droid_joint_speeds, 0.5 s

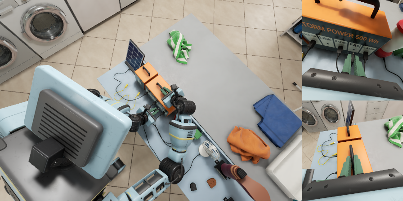R joints 97 19 -44 75 -97 72 -48, 667 -31 805, 18 75 -63, 98 -13 12, 10. L joints 84 3 -71 99 2 -90 -114, 567 -68 701, 75 -9 -66, -13 -99 0, 10. Torso joints 245. Base. Camera 371 -185 1685, 22 18 -96, 69 -72 2

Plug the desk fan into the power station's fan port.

[0.00, 0.00, 0.00, 0.00, 0.00, 0.00, 0.00, 1.00, 0.02, 0.00, 0.02, -0.04, 0.01, 0.05, -0.01, 1.00, 0.000, 0.000, 0.000, 0.000]
